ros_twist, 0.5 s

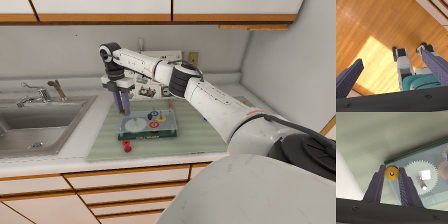R 615 -354 79, 0 0 -100, -97 -26 0, 28. L 319 192 244, 0 0 -100, 0 -100 0, 128. Base. Head -51 35. Camera 125 -69 445, 51 -64 -57, -78 -62 0

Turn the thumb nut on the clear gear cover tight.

right_twist: {linear: {x: -0.001, y: 0.002, z: 0.000}, angular: {x: 0.00, y: 0.00, z: -1.98}}
right_gripper: {position: 0.000}
left_twist: {linear: {x: 0.000, y: 0.000, z: 0.000}, angular: {x: 0.00, y: 0.00, z: 0.00}}
left_gripper: {position: 0.128}
cmd_vel: {linear: {x: 0.000, y: 0.000}, angular: {z: 0.000}}
head: {pan: 0.00, tilt: 0.00}
